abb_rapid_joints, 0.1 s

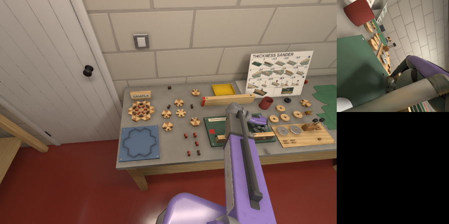R joints -3 72 139 -68 -85 82, 641 -161 46, -25 -55 -80, 37 -82 44, 0, tips 15 34 121, 16 62 122, 7 33 76, -8 29 69, -17 30 60. Torso joints 699. Base. Camera 26 195 831, 57 20 -80, 33 -94 0
MoveAbsJ [-3.5,71.7,138.6,-68.5,-85.1,81.6], vmax, fine, tool0;
g_MoveTo 0.0;
Set_thumb [14.7,33.7,121.1];
Set_index [15.7,62.4,122.2];
Set_middle [6.8,32.9,75.8];
Set_ring [-8.3,28.9,69.1];
Set_little [-16.7,30.4,60.5];
Set_torso [699.1];
Set_base [0.0,0.0,0.0];

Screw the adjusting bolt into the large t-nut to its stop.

MoveAbsJ [-3.6,71.6,138.8,-68.7,-85.2,81.9], vmax, fine, tool0;
Set_thumb [16.7,43.7,118.1];
Set_index [17.7,49.4,119.2];
Set_middle [6.9,32.9,71.8];
Set_ring [-8.3,28.9,65.1];
Set_little [-16.7,31.4,58.5];
Set_base [-0.1,0.0,0.0];
